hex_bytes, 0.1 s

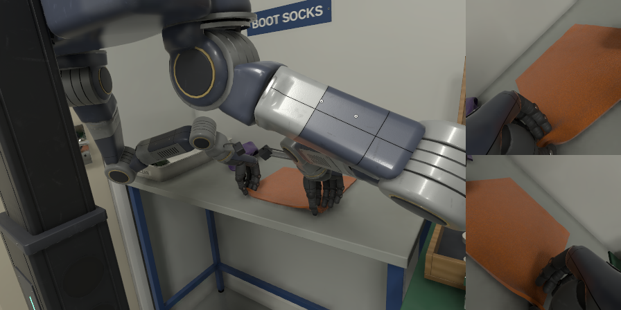R 176 368 705, 4 100 6, 54 -7 84, 26, tips 15 19 124, 21 62 125, 4 59 125, -12 58 122, -28 59 109. L 10 368 850, 5 100 5, -75 7 -66, 15, tips 15 -29 124, 21 -61 125, 4 -58 125, -12 -58 122, -27 -62 109. Base. Camera 384, -3 29 96, 99 11 0

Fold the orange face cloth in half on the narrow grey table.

800800800800800800C558008008008007F08008007ED8008007EC8007FB7EB800800800800800800800F138008008008008128018008127FF8008148007FF81B800800800800
